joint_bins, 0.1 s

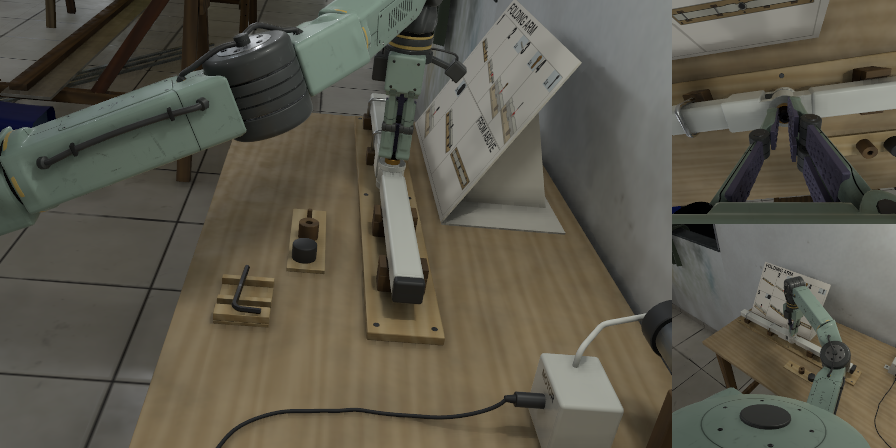R joints -11 112 -93 56 -70 100 72, 710 412 99, 0 0 -100, -6 -100 0, 10. Torso joints 579. Base. Camera 664 -642 513, -3 88 -47, 99 8 9

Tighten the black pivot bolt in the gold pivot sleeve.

128 128 128 128 128 128 128 0 128 128 128 128
